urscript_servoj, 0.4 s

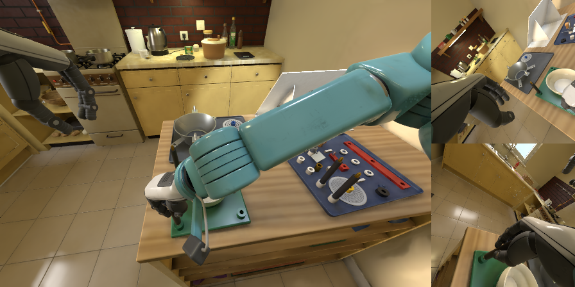R joints 120 10 -101 125 69 -48 58, 325 101 964, 1 1 -100, 34 94 1, 6, tips 16 36 124, 24 55 125, 6 58 125. L joints 133 65 -71 131 100 -98 60, 383 238 1162, 0 0 -100, -99 14 0, 25, tips 15 -27 124, 23 -66 126, 6 -67 125. Torso joints 240. Base. Camera 179 3 1300, 74 2 -67, 3 -100 0
servoj([2.1013, 0.1680, -1.7632, 2.1772, 1.2072, -0.8450, 1.0159]) # right
rq_move(240) # right
set_thumb([0.016, 0.036, 0.124]) # right
set_index([0.024, 0.055, 0.125]) # right
set_middle([0.006, 0.058, 0.125]) # right
servoj([2.3203, 1.1389, -1.2479, 2.2799, 1.7449, -1.7075, 1.0395]) # left
rq_move(189) # left
set_thumb([0.015, -0.027, 0.124]) # left
set_index([0.023, -0.066, 0.126]) # left
set_middle([0.006, -0.067, 0.125]) # left
set_torso([0.240])
set_base([0.000, 0.000, 0.0000])

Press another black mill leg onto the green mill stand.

servoj([2.0838, 0.1574, -1.7984, 2.1776, 1.1541, -0.8292, 1.0450]) # right
rq_move(255) # right
set_thumb([0.017, 0.060, 0.114]) # right
set_index([0.021, 0.044, 0.121]) # right
set_middle([0.005, 0.045, 0.118]) # right
servoj([2.3169, 1.1399, -1.2499, 2.2797, 1.7417, -1.7049, 1.0376]) # left
rq_move(188) # left
set_thumb([0.015, -0.026, 0.125]) # left
set_base([0.000, 0.000, 0.0001])
